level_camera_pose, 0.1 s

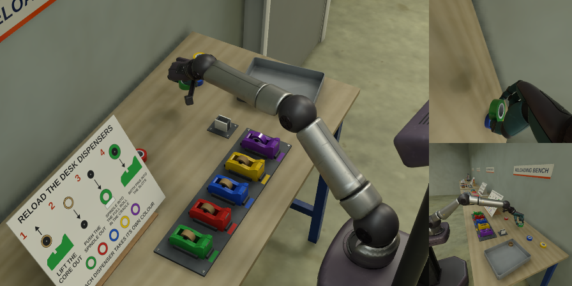R -92 1346 1590, 21 82 53, -93 0 37, 28, tips 15 17 124, 15 76 125, 6 45 63, -10 43 56, -22 42 51. Base. Camera 1440, 0 72 70, 100 0 0
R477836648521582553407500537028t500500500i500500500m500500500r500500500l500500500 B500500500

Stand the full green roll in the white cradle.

R477836648521582553407500537013t501515497i502485497 B473455501
